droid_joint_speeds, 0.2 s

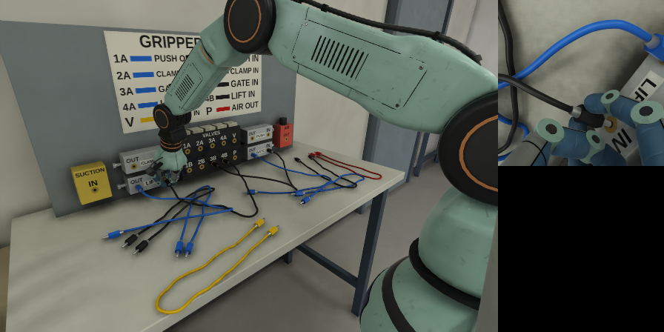R joints -11 54 68 -10 30 18, 692 119 47, 35 0 -93, 93 0 35, 20, tips 0 27 99, 14 4 143, -11 3 142. Torso joints 281. Base. Camera -57 398 413, 72 -59 -37, -63 -77 -1

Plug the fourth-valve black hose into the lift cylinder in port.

[0.00, 0.03, -0.04, 0.01, 0.01, -0.01, 0.97, 0.000, 0.000, 0.000, 0.000, 0.000, 0.000, 0.000, 0.000, 0.000, 0.000, 0.000, 0.000, 0.00]
